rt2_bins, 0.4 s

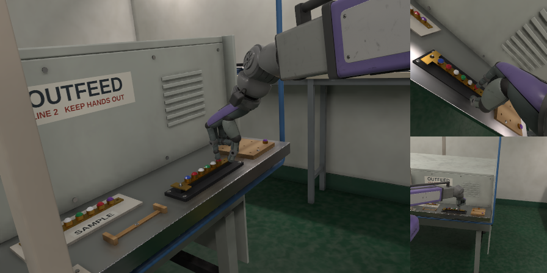R 653 -273 45, -3 0 -100, 100 -1 -3, 8, tips 15 29 122, 15 67 123, 6 36 86, -9 31 78, -18 32 70. Base. Camera 245 286 294, 61 -74 -28, -79 -61 -9

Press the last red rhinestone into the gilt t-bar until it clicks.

0 128 117 135 128 128 128 235 128 128 128 128 128 128 128 128 128 128 128 128 128 128 128 128 128 128
